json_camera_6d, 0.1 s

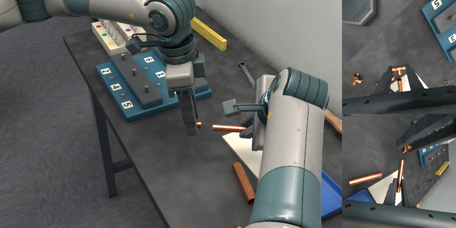R 159 31 828, -10 22 97, 9 -97 23, 14. L 45 17 844, 18 76 63, 7 -65 76, 40. Camera 664, -1 -76 -65
{"right": {"position": [0.159, 0.031, 0.828], "rotation": [-0.991, -0.113, -0.078, 0.092, -0.969, 0.231], "gripper": 0.014}, "left": {"position": [0.045, 0.017, 0.844], "rotation": [-0.982, 0.089, 0.169, 0.072, -0.646, 0.760], "gripper": 0.040}}

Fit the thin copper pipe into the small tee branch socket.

{"right": {"position": [0.151, 0.025, 0.833], "rotation": [-0.992, -0.070, -0.110, 0.051, -0.985, 0.164], "gripper": 0.000}, "left": {"position": [0.045, 0.017, 0.844], "rotation": [-0.982, 0.089, 0.168, 0.072, -0.646, 0.760], "gripper": 0.030}}
